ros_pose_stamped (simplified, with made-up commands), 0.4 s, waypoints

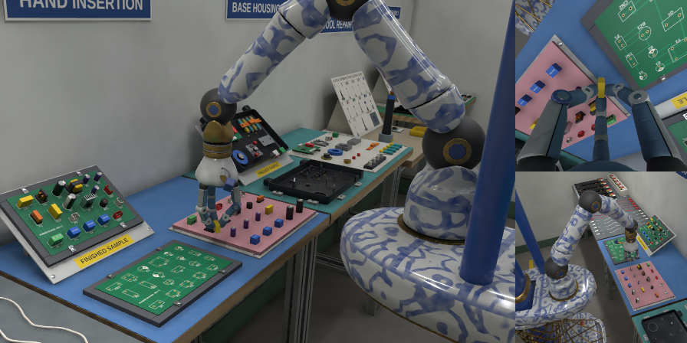R 468 205 53, 0 -1 -100, 87 50 0, 8, tips 0 -12 147, 11 7 147, -10 6 146. Base. Camera -248 958 510, 60 -74 -31, -77 -64 5
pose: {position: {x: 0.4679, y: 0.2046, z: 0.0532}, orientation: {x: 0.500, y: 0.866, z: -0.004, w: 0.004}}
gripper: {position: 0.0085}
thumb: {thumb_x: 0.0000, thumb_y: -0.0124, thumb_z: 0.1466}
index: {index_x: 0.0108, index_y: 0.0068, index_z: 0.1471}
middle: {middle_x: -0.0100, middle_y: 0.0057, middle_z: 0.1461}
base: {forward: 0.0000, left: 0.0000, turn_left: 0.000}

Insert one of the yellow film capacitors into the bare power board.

pose: {position: {x: 0.4511, y: 0.3471, z: 0.0526}, orientation: {x: 0.296, y: 0.955, z: 0.001, w: 0.004}}
gripper: {position: 0.0000}
thumb: {thumb_x: 0.0000, thumb_y: -0.0080, thumb_z: 0.1444}
index: {index_x: 0.0053, index_y: 0.0029, index_z: 0.1444}
middle: {middle_x: -0.0065, middle_y: 0.0038, middle_z: 0.1443}
base: {forward: 0.0000, left: 0.0001, turn_left: 0.000}
